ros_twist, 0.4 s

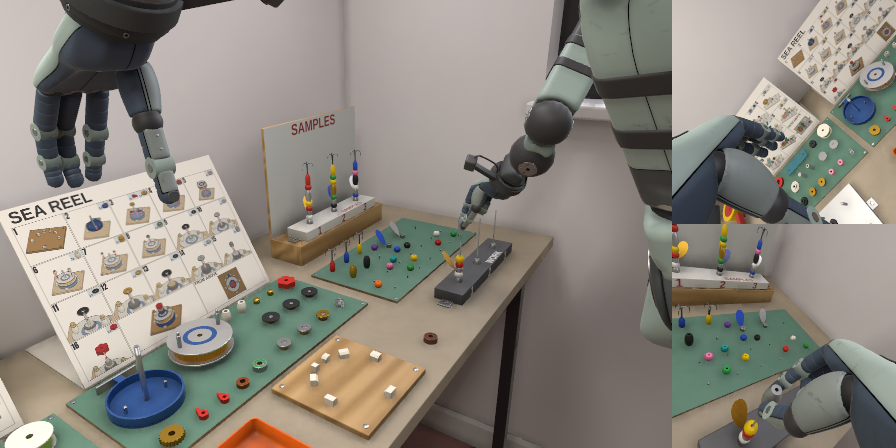R 459 -194 934, 37 22 -90, 51 -86 0, 4, tips 13 27 104, 14 50 106, 5 38 55, -8 36 48. L 435 504 1197, -1 0 -100, -100 0 1, 81, tips 13 10 103, 18 -89 104, 3 -89 105, -11 -90 102. Base. Camera 107 697 1294, 56 -75 -36, -81 -59 -3

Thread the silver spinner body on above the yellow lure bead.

right_twist: {linear: {x: 0.001, y: -0.002, z: -0.013}, angular: {x: -0.02, y: -0.01, z: 0.00}}
right_gripper: {position: 0.000}
right_thumb: {thumb_x: 0.000, thumb_y: 0.000, thumb_z: 0.000}
right_index: {index_x: 0.000, index_y: 0.000, index_z: 0.000}
right_middle: {middle_x: 0.000, middle_y: 0.000, middle_z: 0.000}
right_ring: {ring_x: 0.000, ring_y: 0.000, ring_z: 0.000}
left_twist: {linear: {x: 0.000, y: 0.000, z: 0.000}, angular: {x: 0.00, y: 0.00, z: 0.00}}
left_gripper: {position: 0.081}
left_thumb: {thumb_x: 0.000, thumb_y: 0.000, thumb_z: 0.000}
left_index: {index_x: 0.000, index_y: 0.000, index_z: 0.000}
left_middle: {middle_x: 0.000, middle_y: 0.000, middle_z: 0.000}
left_ring: {ring_x: 0.000, ring_y: 0.000, ring_z: 0.000}
cmd_vel: {linear: {x: 0.000, y: 0.000}, angular: {z: 0.000}}
